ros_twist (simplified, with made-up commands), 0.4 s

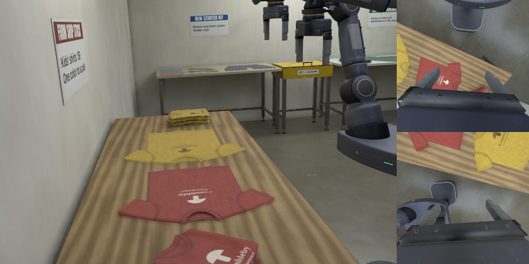R 314 -408 512, 0 0 -100, 0 -100 0, 110. L 445 -34 457, 0 0 -100, 0 100 0, 110. Base. Camera 1285 933 588, -40 -88 -27, -90 42 -5

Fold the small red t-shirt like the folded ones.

right_twist: {linear: {x: -0.009, y: 0.002, z: 0.003}, angular: {x: 0.00, y: 0.00, z: 0.00}}
right_gripper: {position: 0.110}
left_twist: {linear: {x: -0.008, y: 0.002, z: 0.003}, angular: {x: 0.00, y: 0.00, z: 0.00}}
left_gripper: {position: 0.110}
cmd_vel: {linear: {x: 0.078, y: -0.011}, angular: {z: -0.112}}
